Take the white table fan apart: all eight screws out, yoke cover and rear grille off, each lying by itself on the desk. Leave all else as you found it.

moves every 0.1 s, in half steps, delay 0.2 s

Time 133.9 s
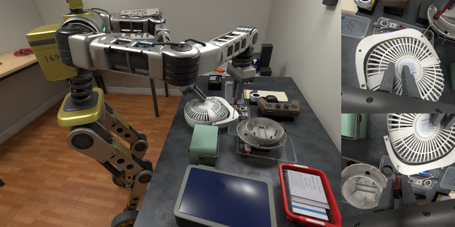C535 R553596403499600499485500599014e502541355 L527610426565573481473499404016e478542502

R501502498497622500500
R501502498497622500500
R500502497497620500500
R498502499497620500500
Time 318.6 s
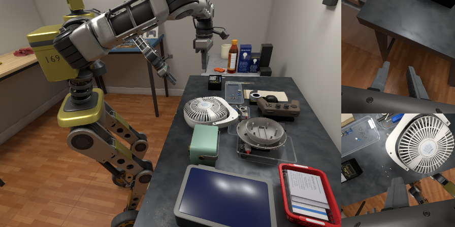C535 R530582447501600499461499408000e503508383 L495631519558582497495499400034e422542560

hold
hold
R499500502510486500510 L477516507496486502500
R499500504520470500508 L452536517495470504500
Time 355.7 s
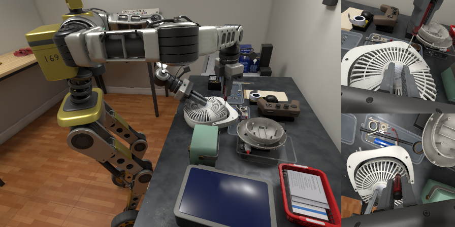C535 R545594409501600500542500409014e501528353 L528609420583551476473500404015e479541492

R500510500499376502500
R501510498499376502500
R501510498499386502500
R501512498500428503500
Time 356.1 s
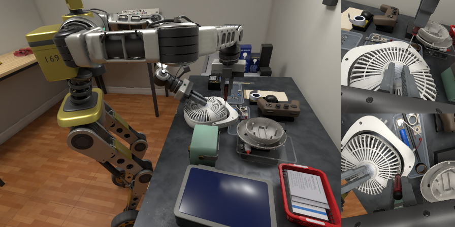C535 R545594409501600500597499477014e501528353 L528609420583551477473500404015e479541493

R500512500500472503500
hold
R498512499500498500500
hold
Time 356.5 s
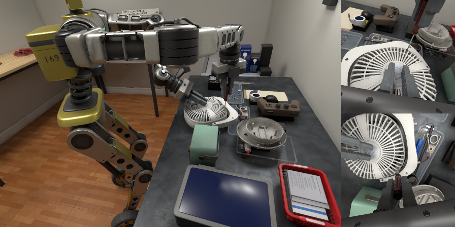C535 R545594409500600500595500530014e501529353 L528609420583551477473500404015e479541493

hold
R500512500500450503500
R500512500499400502500e502500504
R500512500499380502500
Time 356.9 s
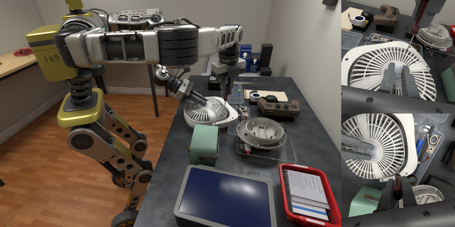C535 R545594409501600500595499531014e501529352 L528609420583551477473500404015e479541493

R500512500499378502500
R500512500499376502500
R500512500499376502500
R500512500499378502500
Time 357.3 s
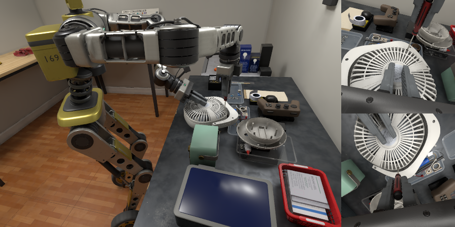C535 R545594409501600500545500589014e501529352 L528609420583551477473500404015e479541493

R500512500499386502500
R500512500500426503500
hold
hold
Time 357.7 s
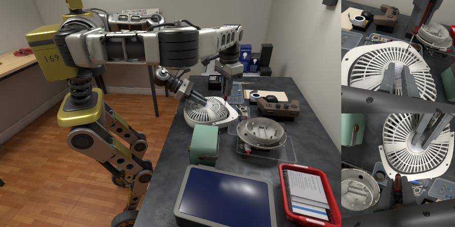C535 R545594409501600500460500592014e501530352 L528609420583551477473500404015e479541493

R500512500499498502500
R500510500499506502500
R501504498500548503500e498494499
R501500498502594501500
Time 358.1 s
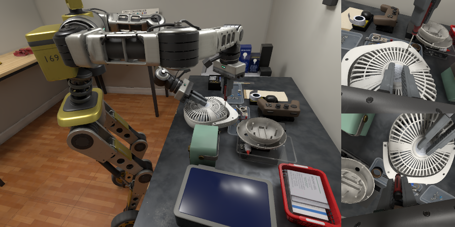C535 R545594409501600500449500586014e501530353 L528609420583551477473500404015e479541493

R501498498502618501500
R500498500499622502500
R500500500499622502500
R500502500500620500500e498490499
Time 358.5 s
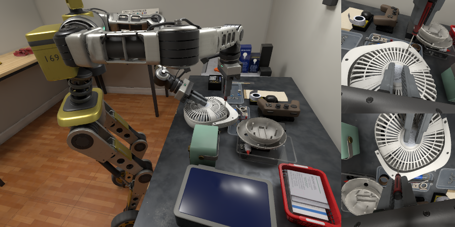C535 R545594409500600500504500600014e501530352 L528609420583551477473500404015e479541493

R501502498500620500500
R503500500500622500500
R502502501500622500500
R500502500501620498500
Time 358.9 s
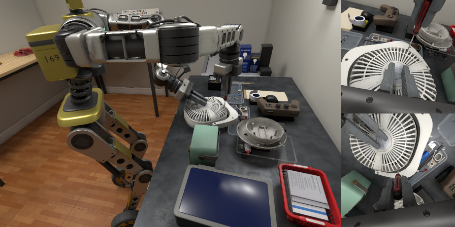C535 R545594409500600500580500559014e501528353 L528609420583551477473500404015e479541493

R500502500501620498500
R501502498502622501500
R502502501502622501500e502494504
R502502501500622500500
